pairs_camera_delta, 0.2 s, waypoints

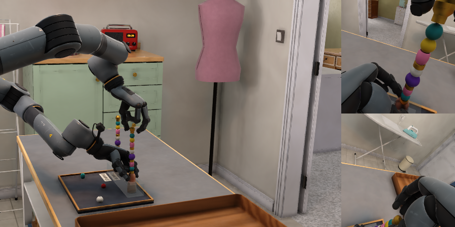R -117 43 1559, -4 97 23, 95 11 -30, 28, tips 17 25 124, 26 69 124, 6 69 124, -13 40 67. L -131 202 1599, 51 81 -29, -55 5 -83, 10, tips 17 -28 124, 25 -63 125, 6 -45 64, -14 -43 56. Base. Camera 640, 4 -97 -23

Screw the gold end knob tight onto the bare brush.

R: position x=-1 y=+0 z=-2 rotation rx=+1.9 ry=-45.7 rz=-10.8 grip=+1 thumb thumb_x=+0 thumb_y=+0 thumb_z=+0 index index_x=+0 index_y=+0 index_z=+0 middle middle_x=+0 middle_y=+0 middle_z=+0 ring ring_x=+0 ring_y=+0 ring_z=+0 | L: position x=-1 y=+0 z=+0 rotation rx=+0.1 ry=+0.4 rz=+0.3 grip=-10 thumb thumb_x=+3 thumb_y=-10 thumb_z=-2 index index_x=-1 index_y=+11 index_z=-4 middle middle_x=+0 middle_y=+0 middle_z=+0 ring ring_x=+0 ring_y=+0 ring_z=+0 | base forward=+1 left=+0 turn_left=+0.0
